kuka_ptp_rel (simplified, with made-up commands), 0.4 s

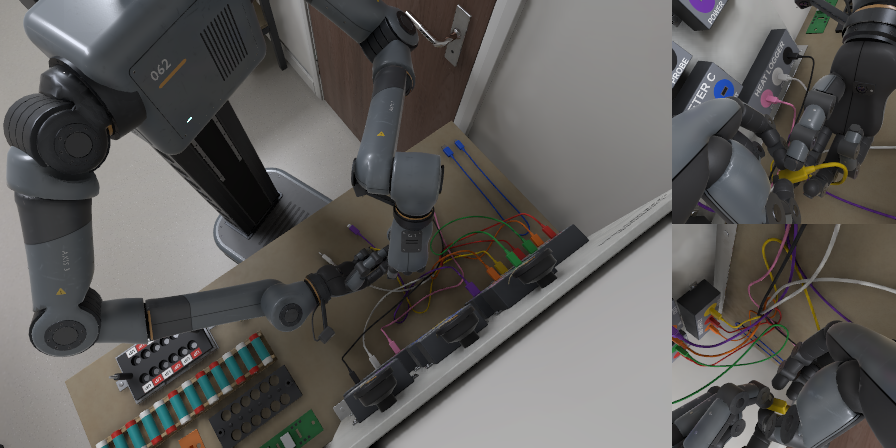R joints 17 56 -60 102 -8 20 -136, 507 -43 148, 33 86 39, 20 34 -92, 24, tips 17 27 124, 25 67 125, 6 67 124, -13 40 67. L joints 42 25 -48 104 47 -82 10, 523 -32 150, -13 16 -98, -55 81 21, 2, tips 17 -32 107, 25 -56 109, 6 -45 63, -14 -43 56. Torso joints 739. Base. Camera 587 -229 911, -25 23 -94, 82 56 -8

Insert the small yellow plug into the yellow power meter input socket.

R: PTP_REL {A1 0.05, A2 0.07, A3 0.02, A4 0.02, A5 -0.01, A6 0.03, A7 0.10}
R: GRIP(15.3)
R: SET_thumb({thumb_x 0.0, thumb_y 5.6, thumb_z 0.2})
R: SET_index({index_x 0.0, index_y -4.3, index_z 0.0})
R: SET_middle({middle_x 0.0, middle_y -4.6, middle_z -0.1})
L: GRIP(0.0)
